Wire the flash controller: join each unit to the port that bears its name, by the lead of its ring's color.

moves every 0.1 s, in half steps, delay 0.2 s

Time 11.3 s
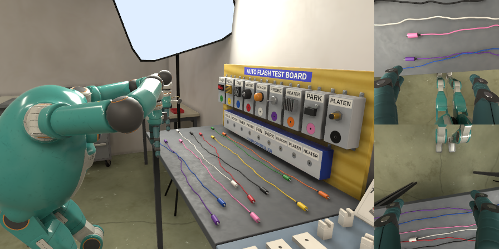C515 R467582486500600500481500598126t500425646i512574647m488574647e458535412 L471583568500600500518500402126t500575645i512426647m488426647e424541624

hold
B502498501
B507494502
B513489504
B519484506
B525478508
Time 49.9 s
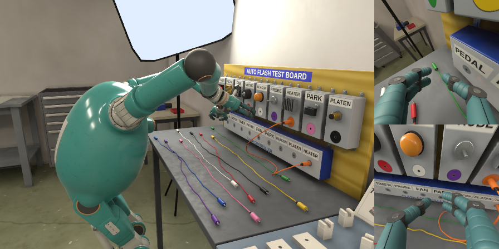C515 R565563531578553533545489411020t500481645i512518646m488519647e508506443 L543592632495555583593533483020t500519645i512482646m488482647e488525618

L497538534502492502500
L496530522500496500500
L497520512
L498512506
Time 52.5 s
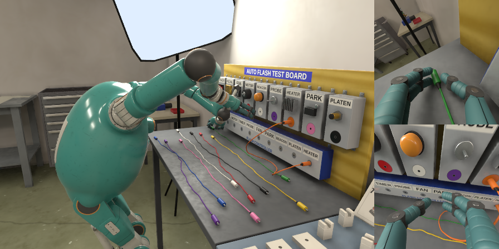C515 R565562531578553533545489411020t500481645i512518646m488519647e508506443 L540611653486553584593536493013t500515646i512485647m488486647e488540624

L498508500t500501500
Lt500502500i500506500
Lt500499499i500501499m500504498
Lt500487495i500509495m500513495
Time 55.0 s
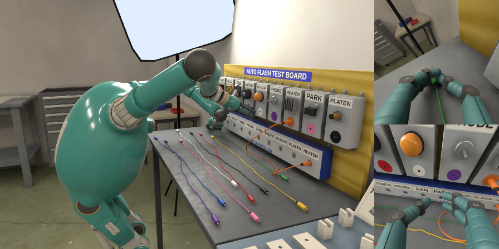C515 R565562531578553533545489411020t500481645i512518646m488519647e508506443 L538611651491553584593536488000t500508644i512500643m488485648e487538626

Lt500504500i500495500m500496499
Lt500509501i500487503m500495499
Lt500511501i500487503m500498499
Lt500512501i500488503m500501499
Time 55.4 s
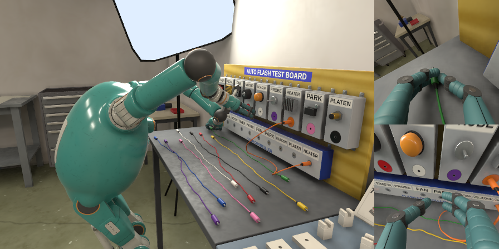C515 R565563531578553533545489411020t500481645i512518646m488519647e508506443 L538611651491553584593536488005t500511644i512497642m488481648e487538626

Lt500511502
Lt500510502i500495501
Lt500510503i500497501
Lt500510503m500501500
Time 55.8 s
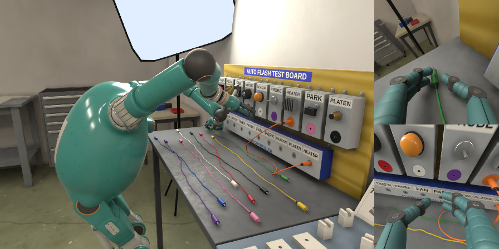C515 R565562531578553533545489411020t500481645i512518646m488519647e508506443 L538611651490553585593536488018t500517643i512484646m488480647e487538626

L502504502498498500500
L502504502498494500500t500510503
L500502502500486500500t500509503
L500500502500482500500t500509503
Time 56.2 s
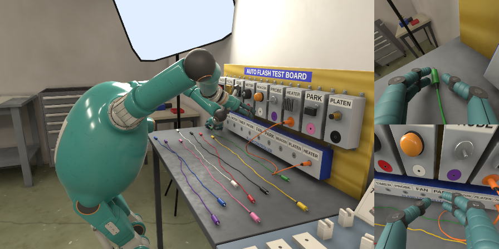C515 R565562531578553533545489411020t500481645i512518646m488519647e508506443 L538610651490553584593536489021t500519644i512482646m488481647e487538626

L500502502498482500500
L500502502498488500500t500506502
L500502502500494502500t500505502
Lt500503502
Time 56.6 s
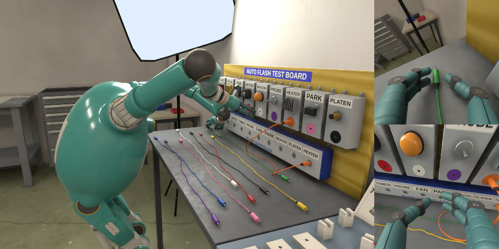C515 R565563531578553533545489411020t500481645i512518646m488519647e508506443 L538610651481553582594535499025t500523646i512482646m488481647e488541624

hold
Lt500501501
L500506504500502500500t500495500i500504500m500504500
L498508504500510500500t500491499i500505500m500505500
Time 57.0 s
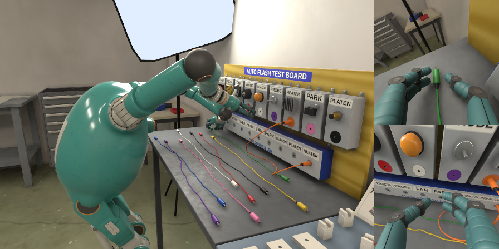C515 R565562531578553533545489411020t500481645i512518646m488519647e508506443 L538610651478553582593536502025t500524647i512482646m488481647e489542623

L496512502500518500500t500491499m500505500
L496512500500516500500t500492499i500505500m500505500
L496512500t500494499i500505500m500505500
L498512500t500499500i500505500m500501500
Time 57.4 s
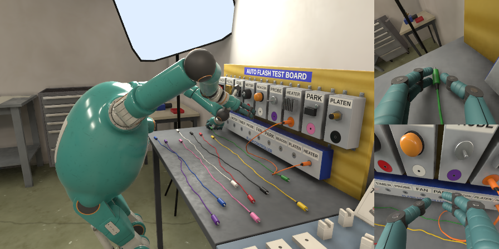C515 R565562531578553533545489411020t500481645i512518646m488519647e508506443 L538611651486553584593535494012t500514646i512486646m488485647e488540625

L498514502i500505500m500500499
Li500505500
Li500505500
Lt500495498i500504498m500507498
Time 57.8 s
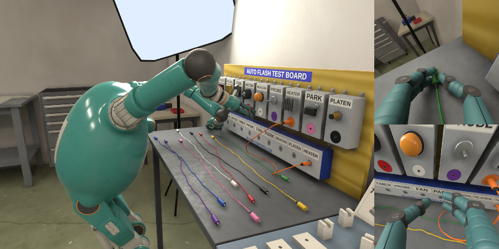C515 R565562531578553533545489411020t500481645i512518646m488519647e508506443 L538611651487552584593535492006t500511645i512491647m488485647e487540626

Lt500483492i500512494m500517494
Lt500473484i500519489m500525489
Lt500472482i500518488m500528487
Lt500474483i500516490m500529486
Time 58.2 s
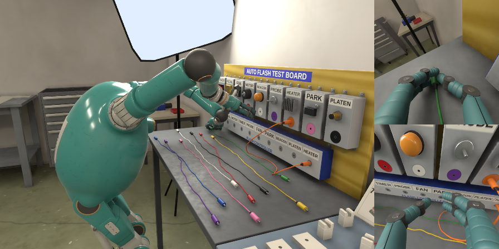C515 R565563531578553533545489411020t500481645i512518646m488519647e508506443 L538611651487552584593535492000t500508644i512499644m488485646e487540626

Li500514491
Lt500475484i500513492m500529487
Lm500528487
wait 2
Lm500529486
hold
L498508500
L498504500
L498494498
L498484498
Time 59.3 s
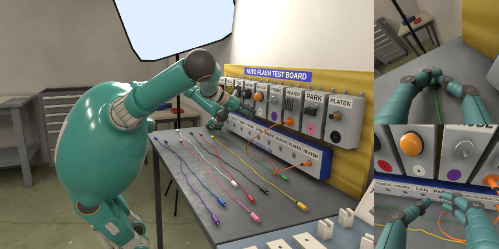C515 R565563531578553533545489411020t500481645i512518646m488519647e508506443 L538611651487552584593536492000t500506643i512502642m488484646e487540625

L500470494t500478486i500511493
L499466490t500483491i500507496m500524490
L501472492t500489495i500503499m500520493
L502480494t500492497i500501500m500517494
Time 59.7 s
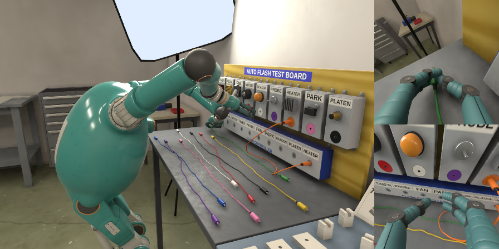C515 R565562531578553533545489411020t500481645i512518646m488519647e508506442 L538607650487553584593535492000t500506643i512502642m488484647e487537626

Lt500491496
L500498498
Lt500489495i500503498m500517493
hold
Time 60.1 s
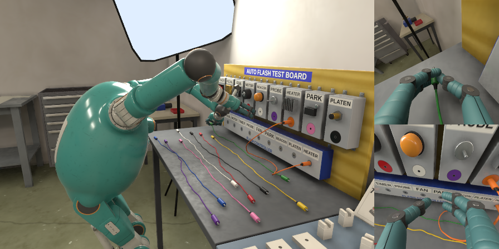C515 R565562531578553533545489411020t500481645i512518646m488519647e508506442 L538603649487553584593535492000t500508644i512501643m488485647e486534626

hold
R500502502500502500500 L498498504
R500506504498506500500 L495496510500498500500
R498510506498512500500 L491494519
R499514510498518502500 L486490527500496500500
R497520514496526502500 L481484538500496500500
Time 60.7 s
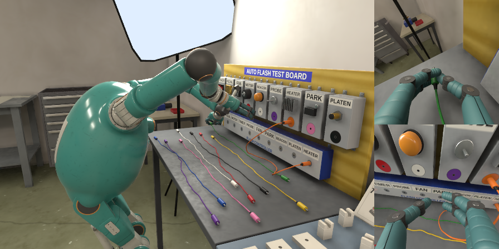C515 R565563532579553530542488410020t500481645i512518646m488519647e508505444 L537603650486553584593535493000t500508644i512501643m488485647e486534627

R497524514494530502500 L477482544498494500500
R497524516494532502500 L475480548498494500500e480476528
R499524518494534504500e519488593 L473480548500494502500
R499526516494536504500e517496597 L475482546500494500500
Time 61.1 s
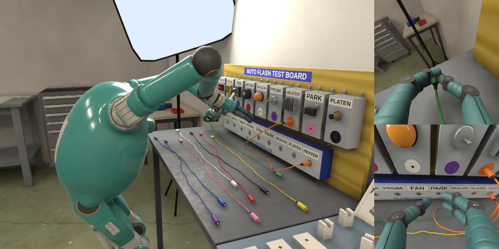C515 R565568534583555513524486404020t500481645i512518646m488519647e514503457 L533599659483554583594535496000t500508644i512501643m488485647e482531632

R497524516494536502500 L473486548500494500500
R495528518492536503500 L474492550500494500500
R497526518492538503500 L474494550500494500500
R499524518494538502500 L474496552500494500500
